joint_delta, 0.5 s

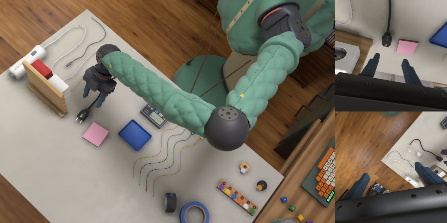R joints 119 44 -92 115 -64 98 -108, 629 -131 449, 0 0 -100, 0 100 0, 110. L joints 115 41 -129 113 72 -73 114, 787 256 135, 35 32 -88, -65 76 2, 54. Torso joints 611. Camera 841 799 1388, -24 -33 -92, -96 24 16

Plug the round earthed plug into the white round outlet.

R501501501501501500501500 L389490560462413470552497
